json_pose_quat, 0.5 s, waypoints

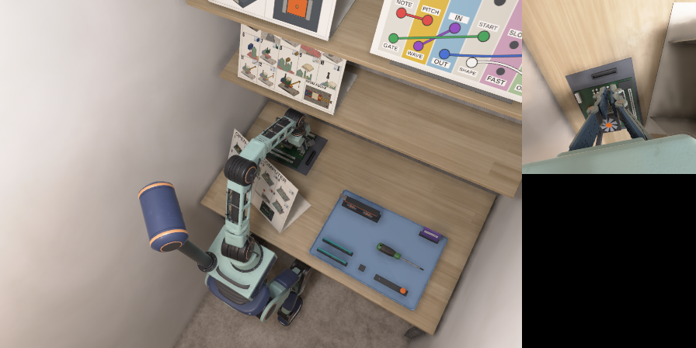R 576 22 123, 5 0 -100, -100 2 -5, 8. Base. Camera -117 -563 1800, 26 37 -89, 52 -83 -19
{"arm": {"position": [0.576, 0.022, 0.123], "rotation": [0.019, -0.700, 0.713, -0.018], "gripper": 0.008}, "base": [0.000, 0.000, 0.000]}

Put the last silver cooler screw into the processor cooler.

{"arm": {"position": [0.610, 0.079, 0.079], "rotation": [0.002, -0.701, 0.713, -0.001], "gripper": 0.000}}
